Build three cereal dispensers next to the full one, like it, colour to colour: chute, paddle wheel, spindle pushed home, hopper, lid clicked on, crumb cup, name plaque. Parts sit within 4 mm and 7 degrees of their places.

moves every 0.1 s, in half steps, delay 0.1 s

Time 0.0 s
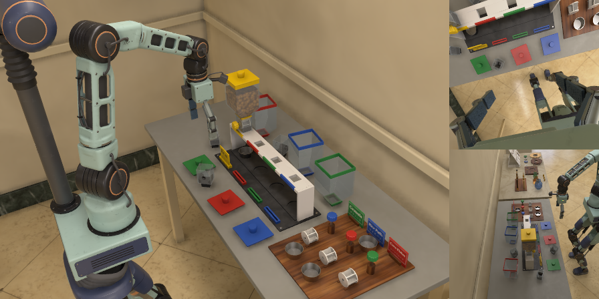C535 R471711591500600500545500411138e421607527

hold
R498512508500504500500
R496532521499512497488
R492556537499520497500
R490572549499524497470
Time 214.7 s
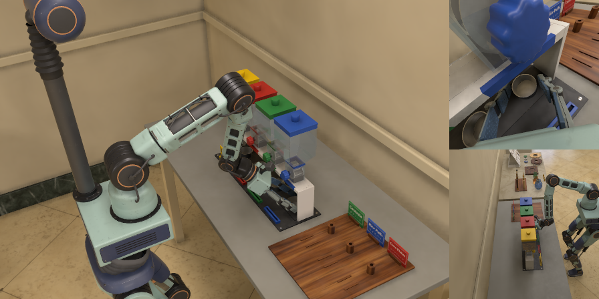C535 R544790587576565494492500400068e500663558

Re470482541
Re454476562
Re447478567
Re445484566
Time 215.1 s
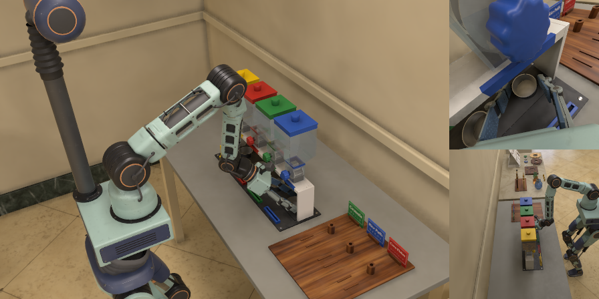C535 R544790587576565494493500400068e492659569

Re442488562
R500498500e437492564
Re440498559
Re438504558
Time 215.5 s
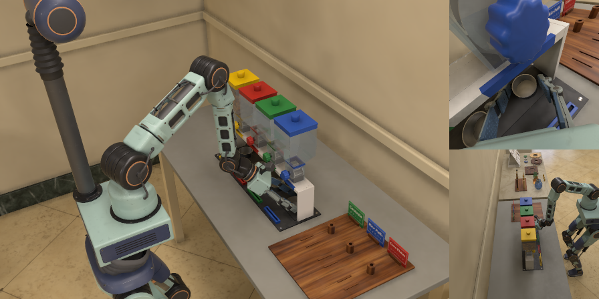C535 R544790587576565495493500400068e479658582

Re437510555
Re436514552
R500498500e436518550
Re435522547
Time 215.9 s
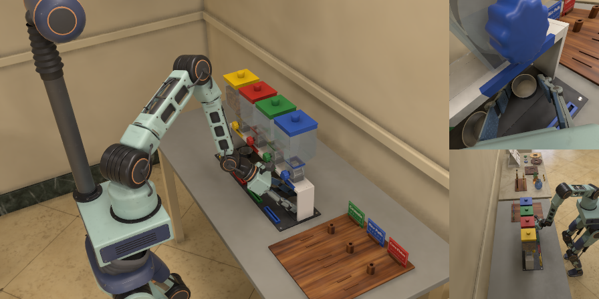C535 R544790587576565495493500400068e466660594

Re437526544
Re436530541
Re438534537
R493492501e446520526
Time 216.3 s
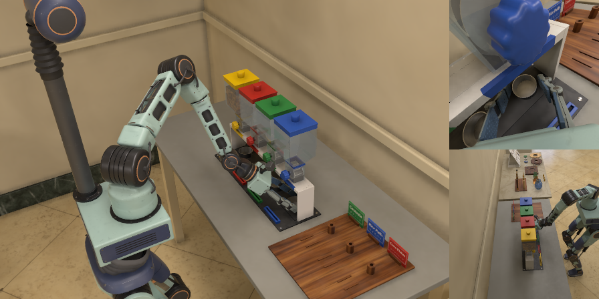C535 R544790587576565495493500400068e452666602

R477480501
R461474497
R448476491
R440484480
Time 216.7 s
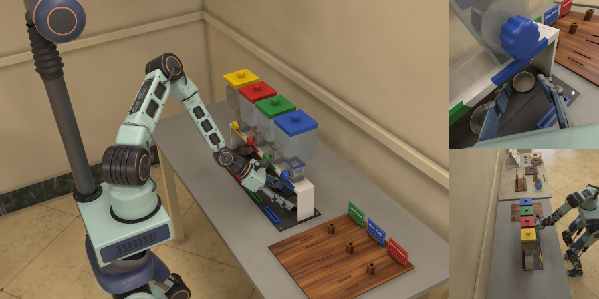C535 R536785586576565494493500400068e443662604

R435492473
R439492470e457492505
R445482471e454484501
R460458477e464458486
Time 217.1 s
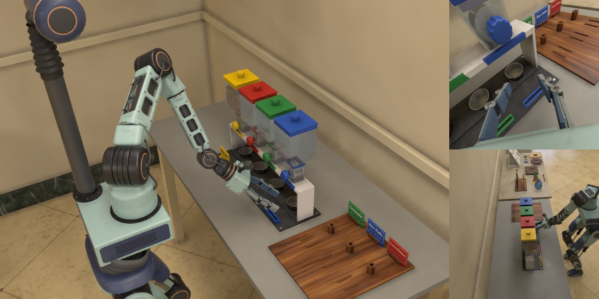C535 R523782580576565495493500400068e435658604

R483426484
R497402489499502502500
R502396492
R501396494
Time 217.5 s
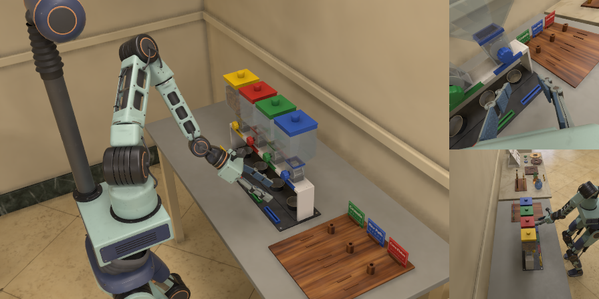C535 R521763578575565494492500400068e427640593

R501394494499502502500
R499398493
R501398494500500500500
R501396494500500500500
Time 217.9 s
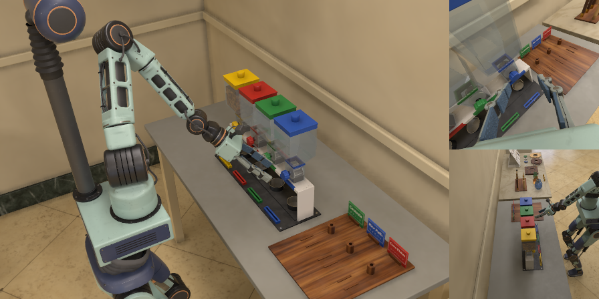C535 R520740576574567494492500400068e411626579

R501396494
R505398491500502500500
R509402478501502503500
R520422454503500508500
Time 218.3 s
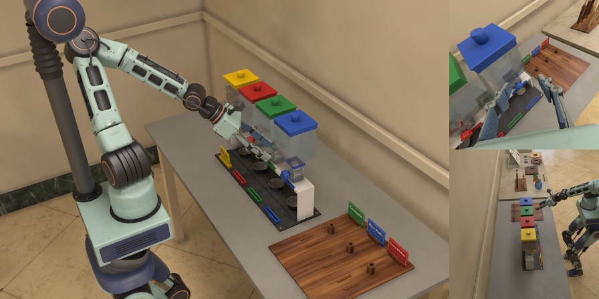C535 R521718573572569494492501400068e393629576

R534454427502498513500
R545488411503498515505
R547516410503496515500
R541528427503494511500e604444414
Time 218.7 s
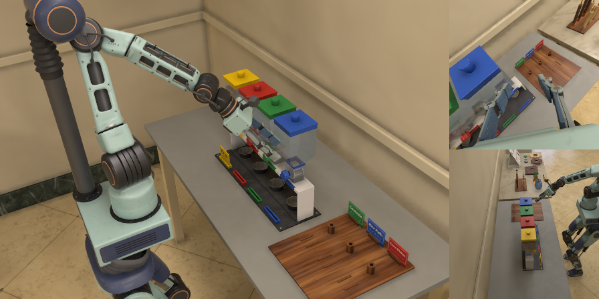C535 R529714555564577498494503400073e410614559

R531530449502494505500e581466432
R522530466501496503500
R518530474501498503500
R519528472501496503506
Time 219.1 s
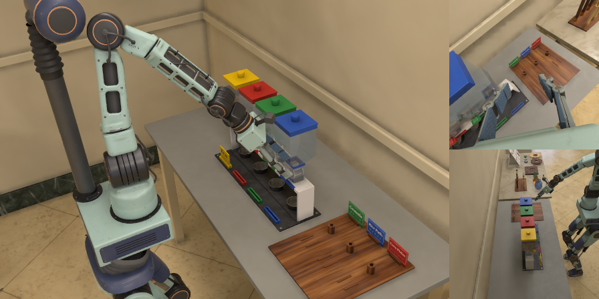C535 R535721546561579502497504400073e426608545

R518522478501496503500
R513516484501498503500
R510512489502498501500
R512510490502498501500
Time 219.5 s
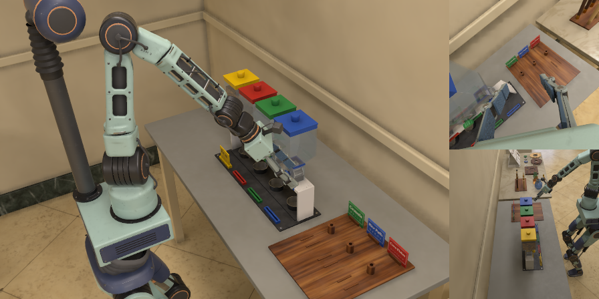C535 R538725543560580504500505400079e435606536

R510510489
R509512491499498502500
R510512489499496502500
R510512489
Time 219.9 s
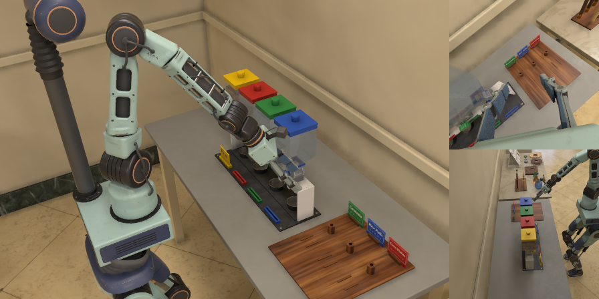C535 R541727540559581505502505400079e440607533

R510510489502498501500
R510512489
R510512489502498501500
R512512490502496501500e523504465
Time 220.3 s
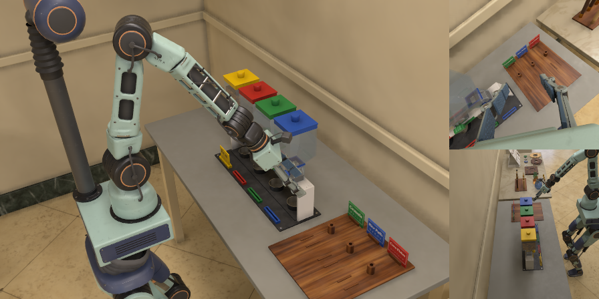C535 R543730538558581506503506400079e444607528

R517512489e529506458
R522516484500496500500e533508459
R520516488502494501500
R519514490502494501500
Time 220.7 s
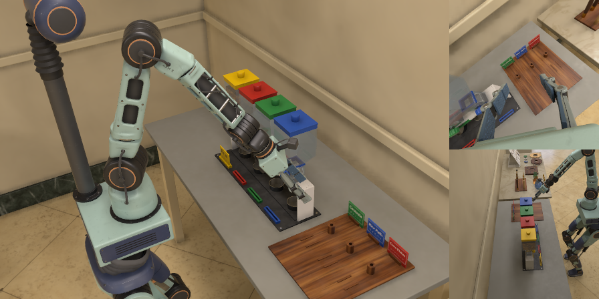C535 R547733535557582508506506400079e451609520

R520514488502496501500
R520516488502496501500
R532524483499494502500
R553540471499490502500
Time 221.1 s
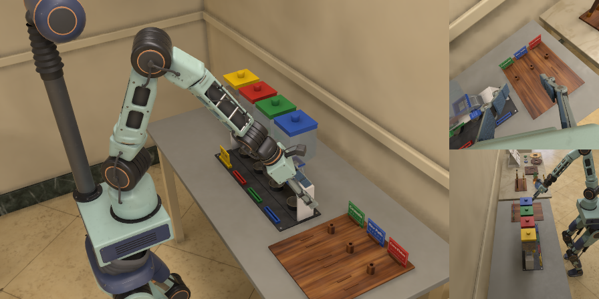C535 R552737532556582511510506401079e458612513

R574554467499486502500
R580556463499484502500
R582554468499484502500
R585552472497484501500
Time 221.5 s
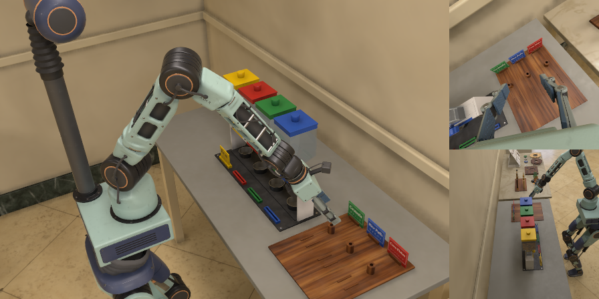C535 R569749525553583517521506402079e476624504

R586552473496484503500
R588552474495484502500e570570496
R591550478495484502508
R592546480496486500500
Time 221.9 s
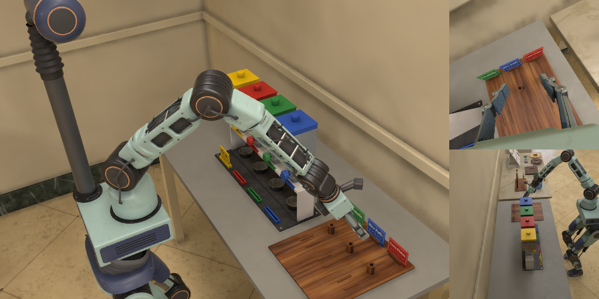C535 R589761519548585521533504406080e492639503

R591542489496486500500
R592542492495488502500
R581536495496490500500
R563526497496492500500
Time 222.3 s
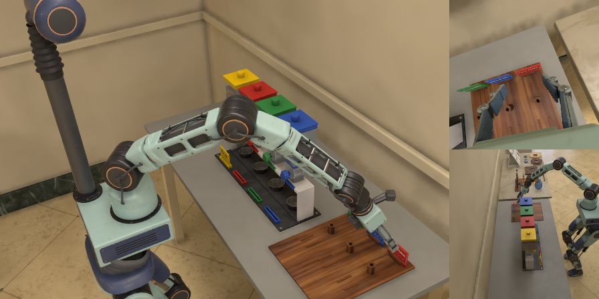C535 R608770517545587523542502409087e505659507

R539514498496494498500
hold
R504500502
hold
